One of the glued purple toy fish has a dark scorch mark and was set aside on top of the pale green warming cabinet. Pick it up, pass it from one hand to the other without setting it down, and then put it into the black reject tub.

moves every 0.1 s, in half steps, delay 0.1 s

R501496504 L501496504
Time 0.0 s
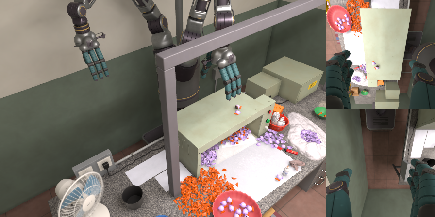C540 R377681576500600500557500418202t500381732i537616735m500616735r463616735e425564673 L562690526500600500442499582202t500620732i537383734m500383734r463383734e566552625

Li500497499r500497499
Li500483493r500483493
Li500472487r500472487
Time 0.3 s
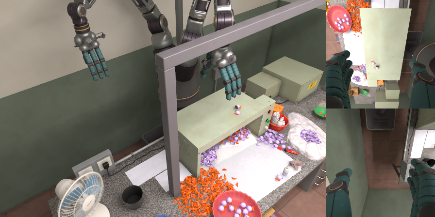C540 R377681576500600500557500418202t500381732i537616735m500616735r463616735e425564673 L562690526500600501442499582202t500620732i537381734m500383734r463381734e566552625

Li500463478r500463478
Li500474482r500474482
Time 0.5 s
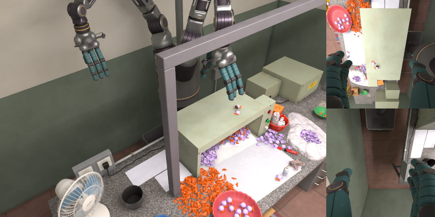C540 R377681576500600500557500418202t500381732i537616735m500616735r463616735e425564673 L562690526500600501442499582202t500620732i537361725m500383734r463361725e566552625

Li500481485r500481485
hold
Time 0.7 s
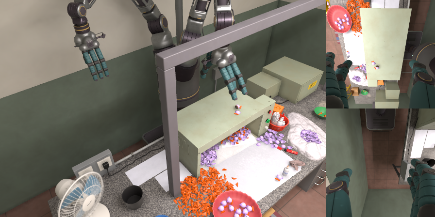C540 R377681576500600500557500418202t500381732i537616735m500616735r463616735e425564673 L562690526500600501442499582202t500619732i537343712m500383734r463343712e566552625

Li500495496r500495496
hold
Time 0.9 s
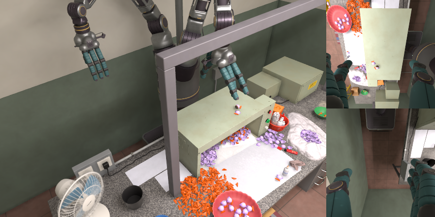C540 R377681576500600500557500418202t500381732i537616735m500616735r463616735e425564673 L562690526500600501442499582202t500620732i537336707m500383734r463336707e566552625

Ri500504499r500504499
Ri500517493r500517493
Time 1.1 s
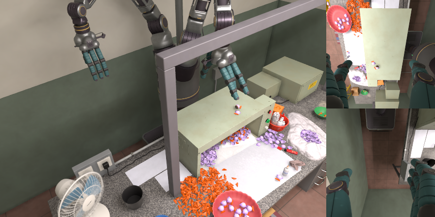C540 R377681576500600500557500418202t500381732i537617735m500616735r463617735e425564673 L562690526500600501442499582202t500619732i537336706m500383734r463336706e566552625

Ri500527487r500527487
Ri500531483r500531483
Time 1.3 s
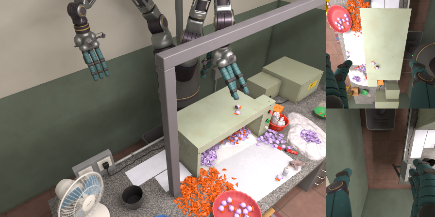C540 R377681576500600500557500418202t500381732i537627731m500616735r463627731e425564673 L562690526500600501442499582202t500619732i537336706m500383734r463336706e566552625

Ri500522486r500522486
Ri500520485r500520485
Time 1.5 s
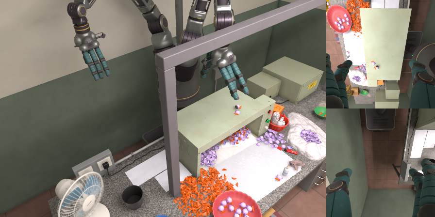C540 R377681576500600500557500418202t500381732i537648720m500616735r463648720e425564673 L562690526500600501442499582202t500619732i537336706m500383734r463336706e566552625

Ri500513489r500513489
hold
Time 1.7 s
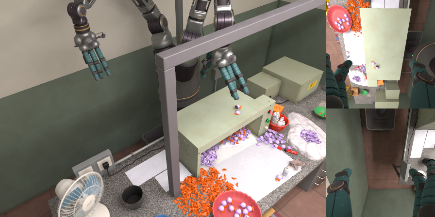C540 R377681576500600500557500418202t500380732i537659711m500616735r463659711e425564673 L562690526500600501442499582202t500619732i537336706m500383734r463336706e566552625

Rt500501500i500503497r500503497 Lm500501500
Rt500506500m500494500 L503502503t500494500m500506500
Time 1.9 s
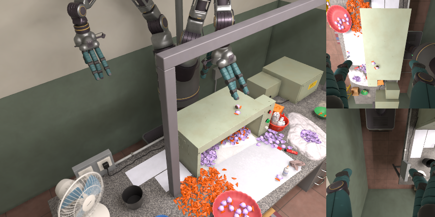C540 R377681576500600500557500418202t500380732i537663707m500616735r463663707e425564673 L562690526500600501442499582202t500619732i537336706m500383734r463336706e566552625

Rt500511500m500489500 L507508505498498501500t500488500m500512500
Rt500511500m500489500 L512518508498496501500t500489500m500512500
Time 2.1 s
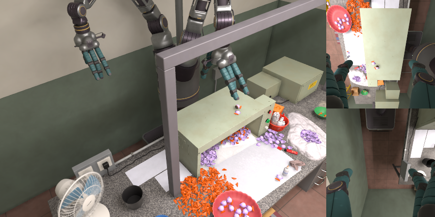C540 R377681576500600500557500418199t500385732i537664707m500612735r463664707e425564673 L562691526500600501442499582199t500615732i537336706m500388735r463336706e566552624

Rt500509499m500489499 L517522512499492498500t500491500m500511500
Rt500507499m500489499 L521528514499492498500t500493500m500511500
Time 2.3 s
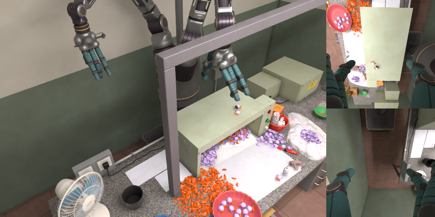C540 R377681576500600500557500418184t500392732i537664707m500604735r463664707e425564673 L563693526499600500441499581183t500608732i537336706m500397735r463336706e566552624

Rt500506500m500489500 L524532514499490498500t500494500m500511500
Rt500507500m500488500 L527534514500490500500t500494499m500511499
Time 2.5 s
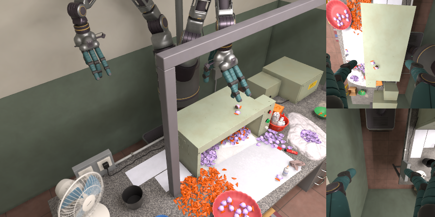C540 R377681576500600500557500418172t500396732i537664707m500596734r463664707e425564673 L565696527500600500438500579171t500603733i537336706m500404735r463336706e565551623

Rt500508500m500487500 L528532516500490500500t500493499m500511500
Rt500508500m500488500 L529532517497490500500t500492499m500512500
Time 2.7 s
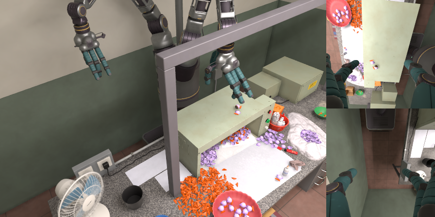C540 R377681576500600500557500418160t500400732i537664707m500589735r463664707e425564673 L568700528499600501435499576161t500600732i537336706m500411734r463336706e565551621

Rt500508500m500488500 L529530517497488500500t500491500m500513500
Rt500508499m500488500 L531528519499488498500t500491500m500512500
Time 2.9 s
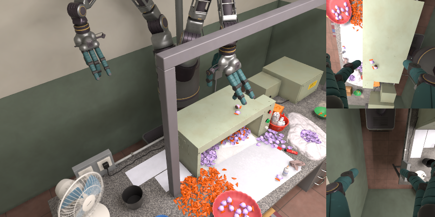C540 R377681576500600500557500418148t500405732i537664707m500581734r463664707e425564673 L571704530499600500432499574148t500595732i537336706m500418735r463336706e564551620

Rt500509500m500488500 L532528518499488498500t500491500m500512500
Rt500510500m500488500 L531528516499488498500t500491500m500512500
